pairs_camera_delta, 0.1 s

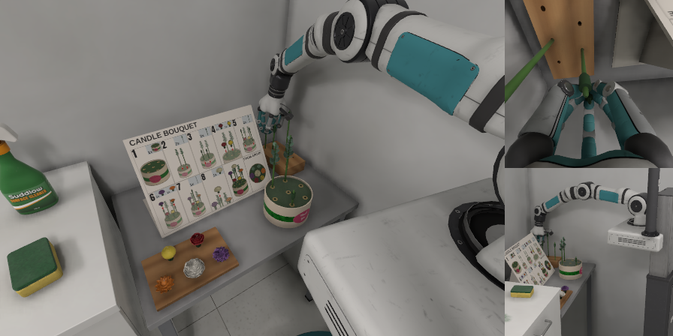R 56 -153 984, -19 73 66, -90 -39 18, 7, tips 0 -12 147, 10 -3 146, 7 9 147, -7 10 147, -12 -4 146. Camera 628, 2 -78 -62

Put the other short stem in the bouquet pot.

position x=+0 y=-22 z=-18 rotation rx=-0.1 ry=+0.0 rz=+0.0 grip=-1 thumb thumb_x=+0 thumb_y=+18 thumb_z=-11 index index_x=-23 index_y=+7 index_z=-16 middle middle_x=-15 middle_y=-20 middle_z=-17 ring ring_x=+14 ring_y=-21 ring_z=-17 little little_x=+22 little_y=+7 little_z=-16
